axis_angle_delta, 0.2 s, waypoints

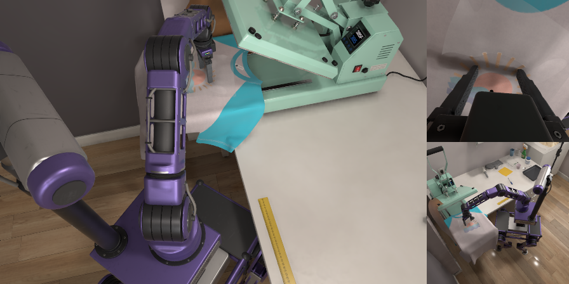R 565 278 145, 0 0 -100, -55 -83 0, 70. Camera -109 -265 1033, 42 33 -85, 55 -83 -6

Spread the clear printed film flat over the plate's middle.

position: 0.3 -0.3 -0.2; rotation: -0.11 0.07 0.99 4.1; gripper: 7.0
